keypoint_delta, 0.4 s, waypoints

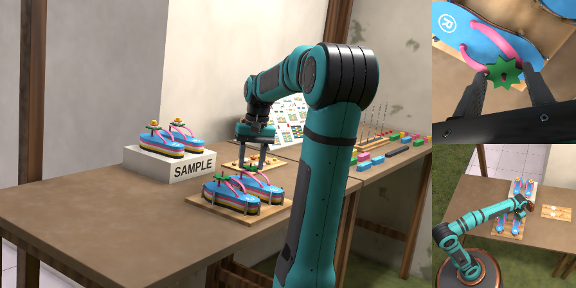R 151 427 1483, 0 100 0, -99 0 -12, 48. Camera 526, 3 25 97, 99 -11 0

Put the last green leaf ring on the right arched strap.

R500501500514501501485501499
